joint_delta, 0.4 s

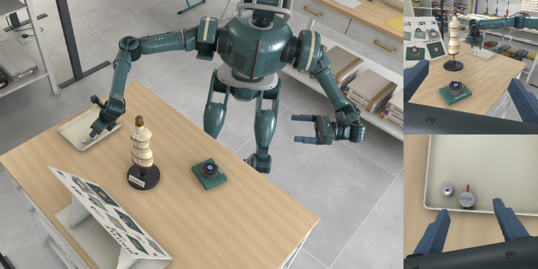R joints 82 71 -92 77 -117 94 118, 429 -600 74, -17 -47 -86, -94 34 0, 60. L joints 37 40 -11 97 -55 78 -62, 466 164 285, 3 -100 -7, -99 -2 -13, 110. Torso joints 298. Base. Camera 1412 -119 1242, -66 -4 -75, -13 99 7

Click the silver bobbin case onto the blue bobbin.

R491491500466499475482500 B500500500
